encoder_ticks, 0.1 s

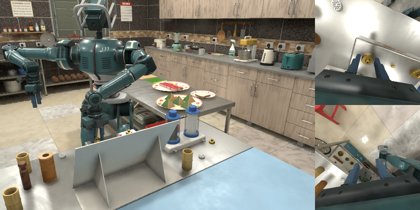R joints 113 81 -122 137 -94 81 137, 302 -301 201, 0 0 -100, -99 -15 0, 47. L joints 91 22 -115 80 -84 66 101, 512 111 111, 0 0 -100, -71 71 0, 41. Torso joints 446. Base. Camera 1472 484 648, -94 -8 -34, -9 100 0
3333,2966,661,3601,973,2970,3605,47,3088,2301,735,2961,1094,2795,3200,41,446,0,0,2048

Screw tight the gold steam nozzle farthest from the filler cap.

3332,2965,661,3601,973,2970,3605,47,3092,2300,729,2963,1095,2789,3515,41,446,0,0,2048
